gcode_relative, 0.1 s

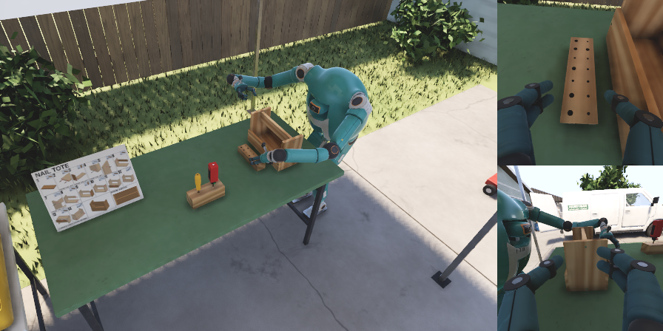R 432 -327 224, 4 100 -1, 100 -4 0, 50, tips 0 -34 145, 12 33 146, -12 33 146. L 626 52 69, -2 -75 -66, -100 2 1, 76, tips 0 46 146, 12 -48 147, -12 -48 147. Base. Camera 1552 1174 1359, -44 -58 -68, -82 57 5

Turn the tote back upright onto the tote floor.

T1 G91 G1 X0.0 Y0.0 Z0.0 A0.0 B0.0 C0.0 S50.1
T2 G91 G1 X0.6 Y-2.6 Z-7.5 A0.0 B0.0 C0.0 S77.7
T2 M100 (thumb) 0.0 7.0 0.0
T2 M100 (index) 0.0 -3.1 0.0
T2 M100 (middle) 0.0 -3.9 0.0
